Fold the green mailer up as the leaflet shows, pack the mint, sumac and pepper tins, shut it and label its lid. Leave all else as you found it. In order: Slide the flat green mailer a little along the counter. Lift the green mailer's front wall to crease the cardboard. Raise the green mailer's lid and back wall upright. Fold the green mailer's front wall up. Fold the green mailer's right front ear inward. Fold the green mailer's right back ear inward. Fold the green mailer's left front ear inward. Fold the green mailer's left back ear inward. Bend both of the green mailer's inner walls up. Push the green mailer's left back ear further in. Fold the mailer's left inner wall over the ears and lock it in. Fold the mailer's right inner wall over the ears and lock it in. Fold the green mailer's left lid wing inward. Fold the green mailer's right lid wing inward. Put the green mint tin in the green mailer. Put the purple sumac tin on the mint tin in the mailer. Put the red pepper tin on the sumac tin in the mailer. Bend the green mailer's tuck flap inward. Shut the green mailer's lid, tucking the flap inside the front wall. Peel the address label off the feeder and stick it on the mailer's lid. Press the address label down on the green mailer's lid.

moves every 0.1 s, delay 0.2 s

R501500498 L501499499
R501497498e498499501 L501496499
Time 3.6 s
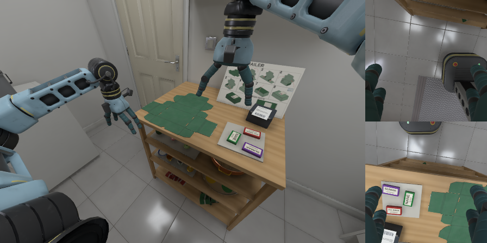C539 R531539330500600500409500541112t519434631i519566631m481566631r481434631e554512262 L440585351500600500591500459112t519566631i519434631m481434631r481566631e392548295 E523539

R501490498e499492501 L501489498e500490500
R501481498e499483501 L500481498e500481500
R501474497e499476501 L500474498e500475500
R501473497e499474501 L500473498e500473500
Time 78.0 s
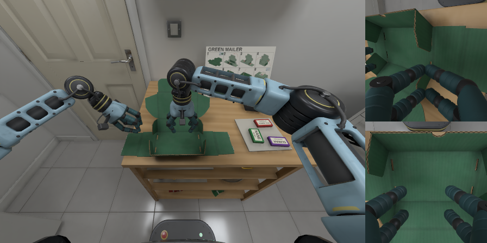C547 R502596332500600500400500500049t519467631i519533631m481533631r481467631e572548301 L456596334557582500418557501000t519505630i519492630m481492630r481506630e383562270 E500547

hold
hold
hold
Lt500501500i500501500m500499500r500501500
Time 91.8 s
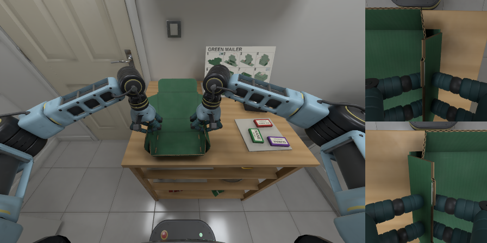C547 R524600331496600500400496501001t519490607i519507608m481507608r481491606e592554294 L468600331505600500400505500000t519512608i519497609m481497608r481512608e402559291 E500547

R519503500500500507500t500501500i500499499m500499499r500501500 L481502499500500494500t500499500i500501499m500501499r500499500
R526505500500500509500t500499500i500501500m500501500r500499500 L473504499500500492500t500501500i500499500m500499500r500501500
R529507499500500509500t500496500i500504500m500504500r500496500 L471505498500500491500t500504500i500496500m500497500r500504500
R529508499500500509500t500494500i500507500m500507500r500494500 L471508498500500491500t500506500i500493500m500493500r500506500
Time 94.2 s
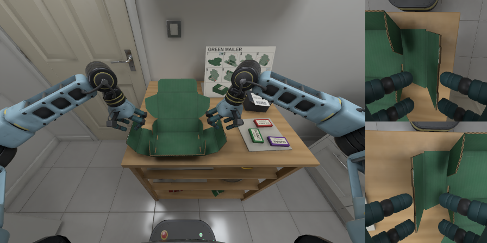C547 R540596331490599500401490501027t519478609i519521609m481522609r481478609e605555285 L452596332510599500401510501028t519522609i519478609m481478609r481522609e391559282 E500547

R455508498506500493500 L535503519506499506500e531496527
R465521495501500493500 L535510518501500504500
R478533491498500491500 L532515518496500503500
R493542491497501488500 L523523519490500504500
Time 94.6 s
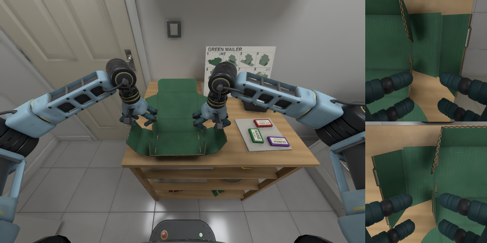C547 R527597331501600508400501501027t519478609i519521609m481522609r481478609e596552291 L462596338501600507400501500028t519522609i519478609m481478609r481522609e399558290 E500547

R503544494499501487500 L515531519486500505500
R506537497500501489500 L505537514488500506500
R505528498500500493500 L499539507493500506500
R502520498500500495500 L497533501498501506500
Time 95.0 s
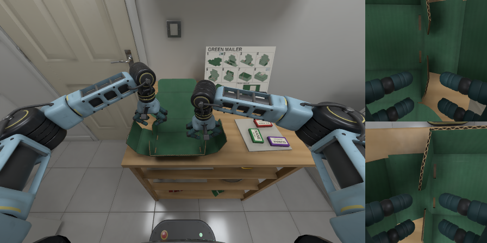C547 R525610329514599505401514501027t519478609i519521609m481522609r481478609e588556296 L469604344496600495400496500028t519522609i519478609m481478609r481522609e411559297 E500547

R501516499501500496500 L497525499
R500511499 L498519499501500503500
R500506499 L499515499500500502500
L500511499500500502500
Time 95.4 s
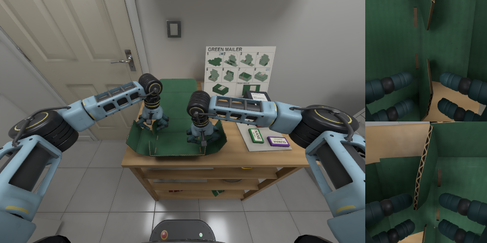C547 R526617329520598505402520502027t519478609i519521609m481522609r481478609e585558297 L468614345490599491401490502028t519522609i519478609m481478609r481522609e416562299 E500547

R500500499500500500500
hold
hold
hold
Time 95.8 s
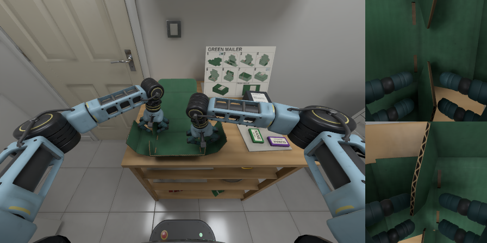C547 R526618329521598505402521502027t519478609i519521609m481522609r481478609e585559297 L468618345488599491401488502028t519522609i519478609m481478609r481522609e417564299 E500547

L501499499t500495500i500505500m500505500r500495500
L502499499
L503499499t500495500i500505500m500505500r500495500
L503499499t500495500i500505500m500505500r500495500
L503499499501500500500t500495500i500505500m500505500r500495500
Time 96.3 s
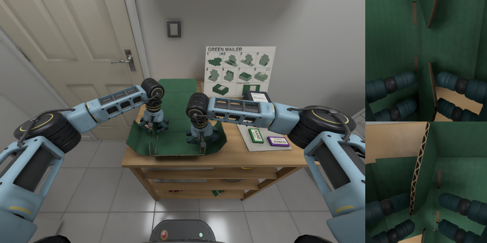C547 R526618329521598505402521502027t519478609i519521609m481522609r481478609e585559297 L468618345488599491401488502020t519518609i519482609m481482609r481518609e417564299 E500547

L503499499t500495500i500505500m500505500r500495500
Lt500495500i500505500m500505500r500495500
Lt500495500i500505500m500505500r500495500
Lt500495500i500505500m500505500r500495500
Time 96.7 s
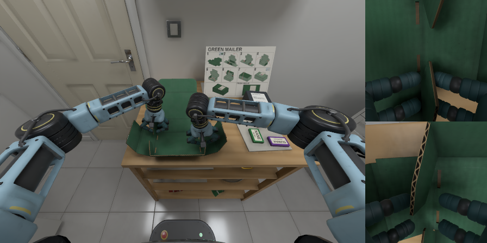C547 R526618329521598505402521502027t519478609i519521609m481522609r481478609e585559297 L469618345488599492401488501009t519512609i519487609m481487609r481513609e418564299 E500547

L500500498501500500500t500495500i500505500m500505500r500495500
L500501495507500500500t500500499i500503500m500500499r500495500
L500503492514500500500t500498498i500503497m500503497r500498498
L500504489519500500500t500496496i500506495m500506495r500495495
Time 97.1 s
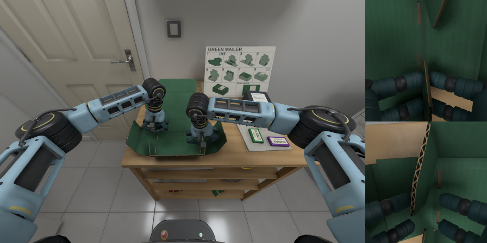C547 R526618329521598505402521502027t519478609i519521609m481522609r481478609e585559297 L470618345488599493401488501000t519507610i519492610m481491610r481508609e418564299 E500547

L500505488522500500500t500494495i500508493m500509493r500493493
L500506489522500501500t500495496m500508494r500494495
L500507489522500500500i500507495m500507495
L501508491519500500500m500507496
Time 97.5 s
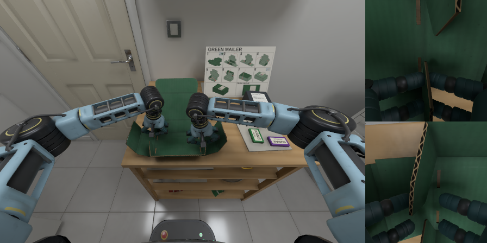C547 R526618329521598505402521502027t519478609i519521609m481522609r481478609e585559297 L469619343488598514401488499000t519507608i519493608m481492608r481507608e411564296 E500547

L501510492515500500500
L501508495509500500500
hold
Lm500505498
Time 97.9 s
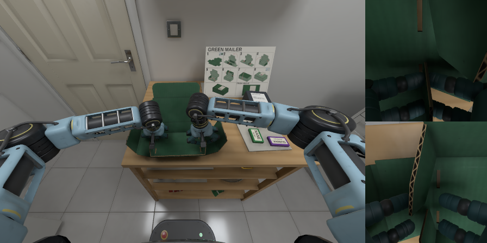C547 R526618329521598505402521502027t519478609i519521609m481522609r481478609e585559297 L470621341488593535401489496000t519507608i519493608m481493607r481507607e406566293 E500547

hold
hold
R499499499t500505500i500495500m500495500r500505500
R498499499
R497499499t500505500i500495500m500495500r500505500
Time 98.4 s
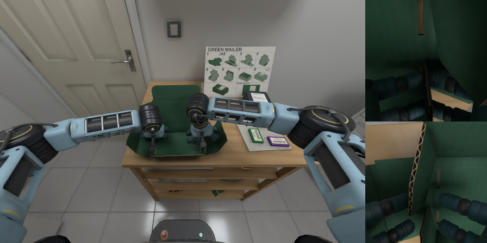C547 R526618330521598505402521502027t519478609i519521609m481522609r481478609e585559297 L470621341489592537401489496000t519507608i519493608m481493606r481507606e405566293 E500547

R497500499t500505500i500495500m500495500r500505500 Li500508494m500504500r500494499
R497500499t500505500i500495500m500495500r500505500
R497500499t500505500i500495500m500495500r500505500
R497499500t500505500i500495500m500495500r500505500
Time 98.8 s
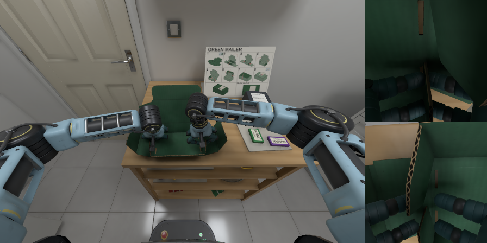C547 R525618329521598505402521502016t519484609i519516609m481517609r481484609e584559298 L470621341489592537401489496000t519507608i519493608m481493606r481507606e405566293 E500547

R497499500t500505500i500495500m500495500r500505500
R497499500t500505500i500495500m500495500r500505500
Rt500505500i500495500m500495500r500505500
R499500499t500499500i500500499m500495500r500503500
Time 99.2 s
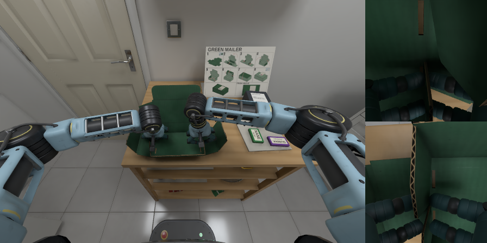C547 R524618329521598505402521502004t519490609i519510609m481511609r481490609e583559298 L470621341489592538401489496000t519507608i519493608m481493607r481507607e405566293 E500547

Rt500501498i500497497m500498498r500503497
Rt500504496i500493494m500495495r500507494
Rt500507495i500489492m500491492r500510491
Rt500507495m500491492r500510491
